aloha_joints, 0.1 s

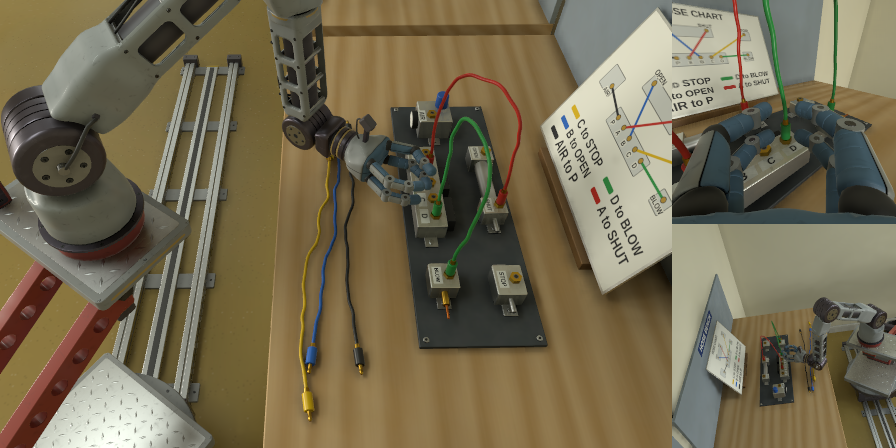R joints 26 52 125 -117 85 -94, 652 -435 104, 1 -100 -6, -100 -1 2, 25, tips 19 -20 147, 18 20 147, -18 20 147, -18 -20 147. Torso joints 432. Base. Camera 18 -694 828, 51 36 -78, 58 -82 0
[0.455, 0.904, 2.181, -2.035, 1.482, -1.638, 0.19, 0.019, -0.020, 0.147, 0.018, 0.020, 0.147, -0.018, 0.020, 0.147, -0.018, -0.020, 0.147, 0.432, 0.000, 0.000, 0.000]

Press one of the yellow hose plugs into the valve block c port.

[0.343, 0.809, 2.105, -1.663, 1.297, -1.816, 0.24, 0.019, -0.023, 0.147, 0.018, 0.023, 0.147, -0.018, 0.023, 0.147, -0.018, -0.024, 0.147, 0.432, 0.000, 0.000, 0.000]
